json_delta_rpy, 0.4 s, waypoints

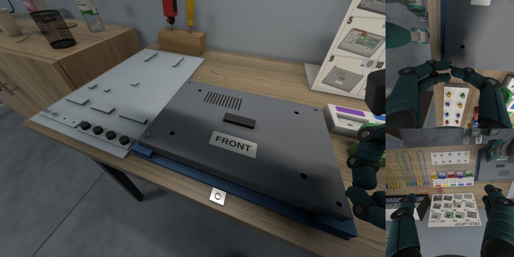R 398 -389 484, 0 0 -100, 0 100 0, 126, tips 0 -75 146, 12 74 147, -12 74 147. L 295 -128 69, -4 1 -100, 100 0 -4, 0, tips 0 10 130, 12 -8 131, -12 -5 130. Base. Head 22 49. Camera 179 29 237, 61 24 -75, 37 -93 0

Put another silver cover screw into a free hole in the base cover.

{"right": {"position": {"x": -0.1, "y": 0.5, "z": 0.3}, "rotation": {"roll": 0.1, "pitch": -0.1, "yaw": 0.0}}, "left": {"position": {"x": -0.4, "y": -9.4, "z": -12.0}, "rotation": {"roll": -0.4, "pitch": -0.1, "yaw": 0.0}, "thumb": {"thumb_x": 0.0, "thumb_y": -2.4, "thumb_z": -1.9}, "index": {"index_x": 0.0, "index_y": 4.2, "index_z": -2.5}, "middle": {"middle_x": 0.0, "middle_y": 0.1, "middle_z": 0.1}}}
